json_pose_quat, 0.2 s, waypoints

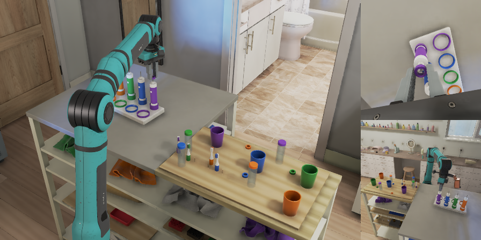R 727 176 1070, 0 0 -100, -97 25 0, 21. Base. Camera -548 -732 1856, 72 43 -55, 51 -86 -1
{"arm": {"position": [0.727, 0.176, 1.070], "rotation": [0.002, 0.612, -0.791, -0.001], "gripper": 0.021}, "base": [0.000, 0.000, 0.000]}

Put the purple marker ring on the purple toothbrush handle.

{"arm": {"position": [0.727, 0.175, 1.051], "rotation": [0.001, 0.612, -0.791, 0.000], "gripper": 0.015}}
